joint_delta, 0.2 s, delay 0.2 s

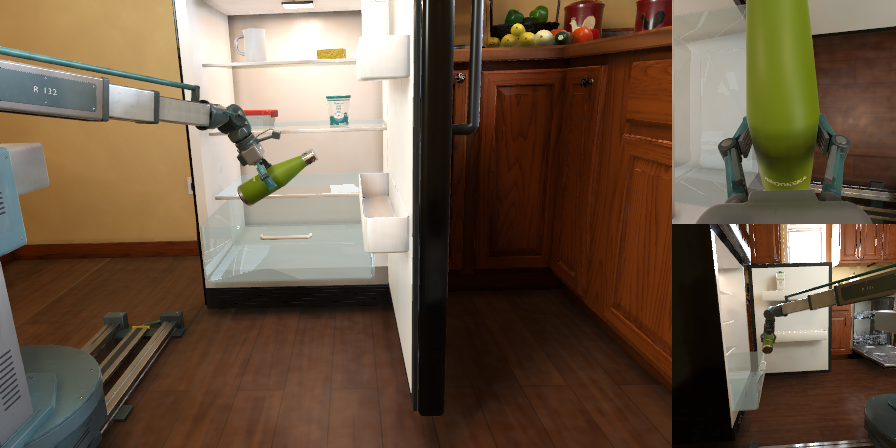R joints 32 80 117 152 -23 -58 -115, 690 -494 530, 15 -48 -86, -99 -5 -14, 71. Torso joints 362. Base. Camera -852 -754 812, 96 4 -26, 4 -100 -3

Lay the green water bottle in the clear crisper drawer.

R466492545544691434465492 B500500500
